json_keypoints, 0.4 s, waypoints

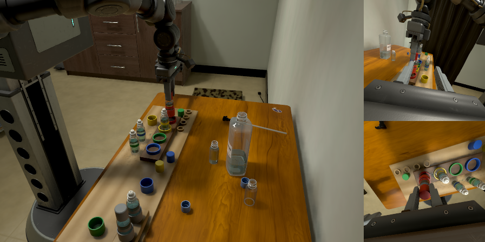R 485 71 139, 0 0 -100, 0 -100 0, 25. L 420 198 160, 17 -99 0, -99 -17 0, 52. Base. Camera 794 -728 590, -26 79 -55, 95 31 -2
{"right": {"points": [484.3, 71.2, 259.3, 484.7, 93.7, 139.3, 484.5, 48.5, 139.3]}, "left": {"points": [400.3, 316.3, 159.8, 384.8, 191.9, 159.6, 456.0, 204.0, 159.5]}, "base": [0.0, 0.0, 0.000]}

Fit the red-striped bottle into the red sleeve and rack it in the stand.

{"right": {"points": [484.5, 69.9, 239.0, 484.8, 85.5, 119.1, 484.5, 55.3, 118.9]}, "left": {"points": [401.6, 316.6, 159.4, 385.7, 192.3, 159.5, 456.9, 204.2, 159.4]}}
